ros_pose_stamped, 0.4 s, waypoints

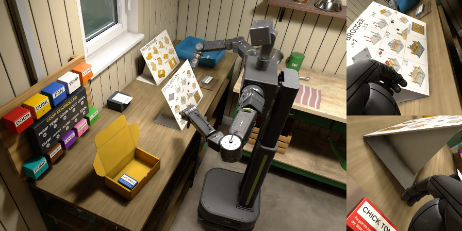R 487 -464 81, 18 -2 -98, 12 99 0, 64, tips 12 1 105, 20 78 105, 5 78 105, -8 34 56, -18 33 50. L 378 201 161, 4 -10 -99, -34 93 -10, 54, tips 13 -9 105, 17 -76 106, 3 -76 106, -10 -77 102, -26 -94 82. Base. Camera 203 1400 1210, 16 -75 -64, -96 -26 6
right_pose: {position: {x: 0.4867, y: -0.4635, z: 0.0808}, orientation: {x: 0.058, y: 0.994, z: -0.005, w: 0.089}}
right_gripper: {position: 0.0643}
right_thumb: {thumb_x: 0.0124, thumb_y: 0.0008, thumb_z: 0.1047}
right_index: {index_x: 0.0200, index_y: 0.0778, index_z: 0.1055}
right_middle: {middle_x: 0.0055, middle_y: 0.0776, middle_z: 0.1054}
right_ring: {ring_x: -0.0080, ring_y: 0.0337, ring_z: 0.0559}
right_little: {little_x: -0.0180, little_y: 0.0330, little_z: 0.0505}
left_pose: {position: {x: 0.3778, y: 0.2010, z: 0.1610}, orientation: {x: -0.173, y: 0.983, z: -0.051, w: 0.009}}
left_gripper: {position: 0.0544}
left_thumb: {thumb_x: 0.0129, thumb_y: -0.0090, thumb_z: 0.1047}
left_index: {index_x: 0.0174, index_y: -0.0760, index_z: 0.1056}
left_middle: {middle_x: 0.0032, middle_y: -0.0760, middle_z: 0.1056}
left_ring: {ring_x: -0.0105, ring_y: -0.0767, ring_z: 0.1024}
left_little: {little_x: -0.0264, little_y: -0.0939, little_z: 0.0816}
base: {forward: 0.0000, left: 0.0000, turn_left: 0.000}

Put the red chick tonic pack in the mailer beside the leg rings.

right_pose: {position: {x: 0.4926, y: -0.4649, z: 0.0232}, orientation: {x: 0.058, y: 0.994, z: -0.005, w: 0.089}}
right_gripper: {position: 0.0644}
right_thumb: {thumb_x: 0.0125, thumb_y: 0.0008, thumb_z: 0.1047}
right_index: {index_x: 0.0200, index_y: 0.0771, index_z: 0.1059}
right_middle: {middle_x: 0.0055, middle_y: 0.0778, middle_z: 0.1054}
right_ring: {ring_x: -0.0080, ring_y: 0.0338, ring_z: 0.0551}
right_little: {little_x: -0.0179, little_y: 0.0330, little_z: 0.0501}
left_pose: {position: {x: 0.3784, y: 0.2008, z: 0.1609}, orientation: {x: -0.173, y: 0.983, z: -0.051, w: 0.009}}
left_gripper: {position: 0.0545}
left_thumb: {thumb_x: 0.0125, thumb_y: -0.0088, thumb_z: 0.1050}
left_middle: {middle_x: 0.0032, middle_y: -0.0762, middle_z: 0.1057}
left_ring: {ring_x: -0.0103, ring_y: -0.0765, ring_z: 0.1025}
left_little: {little_x: -0.0262, little_y: -0.0939, little_z: 0.0816}
